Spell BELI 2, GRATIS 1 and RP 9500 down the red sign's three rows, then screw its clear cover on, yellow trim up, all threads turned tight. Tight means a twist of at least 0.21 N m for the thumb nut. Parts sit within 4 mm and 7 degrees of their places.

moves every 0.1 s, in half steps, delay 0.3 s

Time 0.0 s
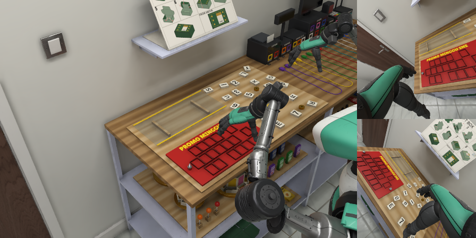C538 R619687562501600500413501549096t515488623i521606624m504606625r487607622l472604602e696699540 L544701481500600501587500451096t515512623i521394624m504394625r487393622l472396602e543679391

hold
Rm500498500
Ri498500500m500481499r500489501l500498501
Ri496500500m500456485r500458494l502476507
Ri495500500m502444462r502436467l506446496
Rm502457456r503448447l507438468
Ri498500500m502481468r502476454l504461454
Rm501495486r501496475l502487462
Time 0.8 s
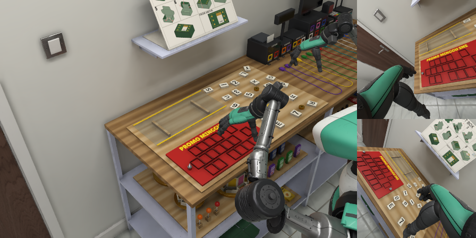C538 R619687562501600500413501549081t515488623i518606624m504563611r488565615l474579609e696699540 L544701481500600501587500451096t515512623i521394624m504394625r487393622l472396602e543679391

Rm500499493r500500493l500501484
Rm500500495l501500495
R502490499r500500498 L502490499e492514511
R505474497501500502500l500500498e510472493 L505472497501500502500e482534528
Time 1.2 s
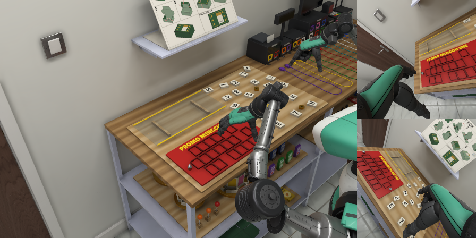C538 R619687562501600500413501549072t515488623i516605624m506544579r490540569l478539563e696699540 L544701481500600501587500451096t515512623i521394624m504394625r487393622l472396602e543679391

R505460496e515454491 L505458497e483538539
R503458496l500500499e515446491 L504458498e493534541
R498472501e512454492 L500472500e497538541
R495494503499500498500e505478496 L495496503499500498500e499546536
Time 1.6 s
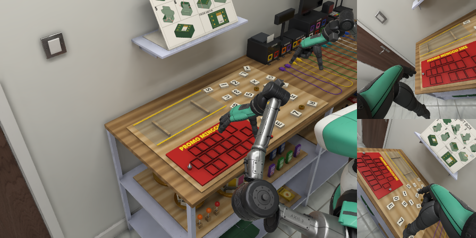C538 R620683562500600500413500549072t515488623i516605624m506544574r490540566l478539560e697697539 L544697481500600501587501451096t515512623i521394624m504394625r487393622l472396602e541682393

R493504503 L494508505e499532521
Le500512509
hold
hold
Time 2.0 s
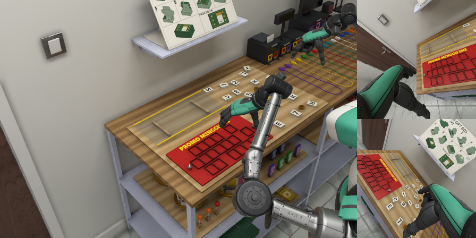C538 R619679562501600500413501549072t515488623i516605624m506544574r490540566l478539560e700687537 L544694481501600501587500451096t515512623i521394624m504394625r487393622l472396602e540692402

hold
B502500498
B507500494
B513499489
